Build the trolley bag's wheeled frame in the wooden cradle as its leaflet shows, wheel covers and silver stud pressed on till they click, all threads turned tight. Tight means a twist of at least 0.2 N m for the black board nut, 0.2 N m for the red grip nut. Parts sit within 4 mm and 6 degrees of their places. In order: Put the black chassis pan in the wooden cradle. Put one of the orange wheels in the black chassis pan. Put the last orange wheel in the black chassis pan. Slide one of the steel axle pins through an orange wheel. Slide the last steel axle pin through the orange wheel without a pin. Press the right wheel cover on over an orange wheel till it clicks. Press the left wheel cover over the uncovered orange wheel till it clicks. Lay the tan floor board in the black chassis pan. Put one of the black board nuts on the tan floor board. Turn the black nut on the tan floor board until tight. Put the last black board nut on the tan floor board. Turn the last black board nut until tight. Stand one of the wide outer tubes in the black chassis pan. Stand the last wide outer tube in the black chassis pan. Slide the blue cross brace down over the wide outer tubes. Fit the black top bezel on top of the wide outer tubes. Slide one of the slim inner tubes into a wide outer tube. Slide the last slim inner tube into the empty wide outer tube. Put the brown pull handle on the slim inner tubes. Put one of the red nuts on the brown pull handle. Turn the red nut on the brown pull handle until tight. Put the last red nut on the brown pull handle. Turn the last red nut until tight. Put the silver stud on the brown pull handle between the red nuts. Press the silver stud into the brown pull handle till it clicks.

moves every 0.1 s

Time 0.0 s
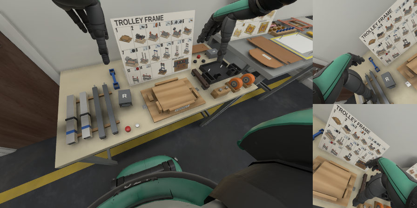C558 R548547336500600500471500596096t515488623i521606624m504606625r487607622l472604602e620502256 L467541320501600500530500405096t515512623i521394624m504394625r487393622l472396602e399512261 E483547

hold
R500496499e504509505 L501496499e502512506
R500490499501500500500e509520512 L501489499501500500500e507529513
R500485500e510524516 L501485500e513538516
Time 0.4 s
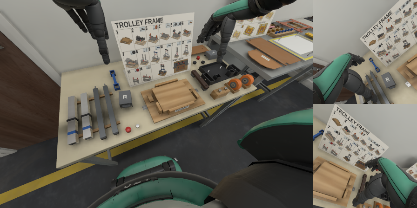C558 R548547336499600501471499596096t515488623i521606624m504606625r487607622l472604602e622508259 L467541321501600501530501405096t515512623i521394624m504394625r487393622l472396602e400520264 E483547

R500488501e506524518 L501488500e518540515
Re503523515 L500497500e518538513
L500502501499500500500e512526508
hold
